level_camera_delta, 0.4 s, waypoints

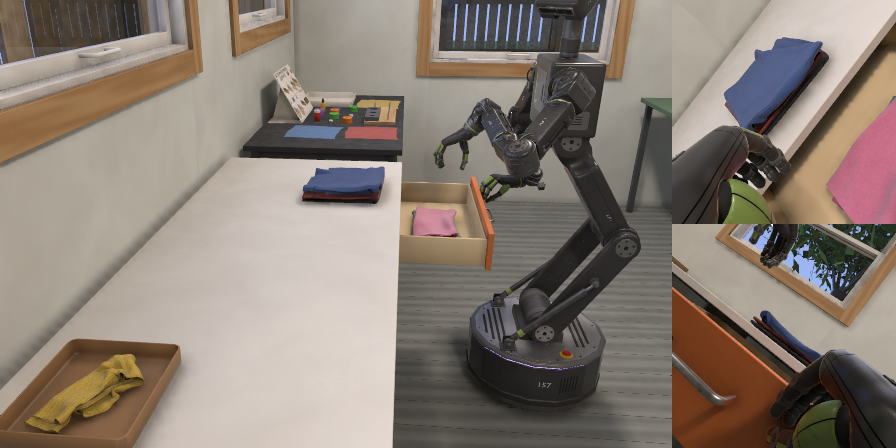R 589 793 2209, -68 71 -21, -67 -71 -23, 6, tips 15 36 125, 21 57 126, 4 57 125, -12 56 121, -27 60 110. L 397 590 1978, -3 100 -6, 91 0 -41, 55, tips 15 -12 124, 21 -81 125, 4 -82 125, -13 -82 122, -27 -84 110. Base. Camera 1534, 0 38 93, 100 0 0

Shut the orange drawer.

R468501503500500500501t500500500i500500500m500500501r499504502l500500500 L499500500501499500501t500501500i500499500m500500500r500500500l500500500 B500500500
